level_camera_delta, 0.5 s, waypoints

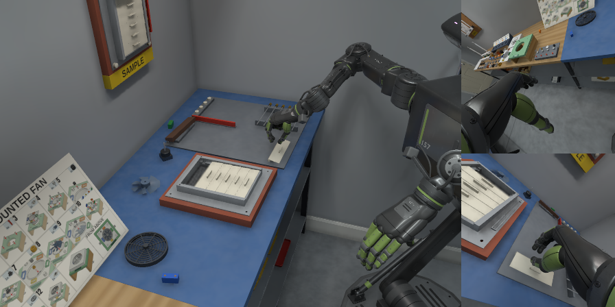R 140 851 1336, -15 99 6, -91 -16 38, 13, tips 15 33 125, 23 61 125, 7 61 125, -10 40 66, -21 39 59. L 305 685 635, 0 100 0, 95 0 32, 96, tips 15 12 123, 21 -106 124, 4 -106 125, -13 -107 122, -28 -104 102. Base. Camera 1744, -2 56 83, 100 3 0

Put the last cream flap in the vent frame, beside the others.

R524531545503497505501i500499500m500500500r500500500l500500500 L501500500 B500500500
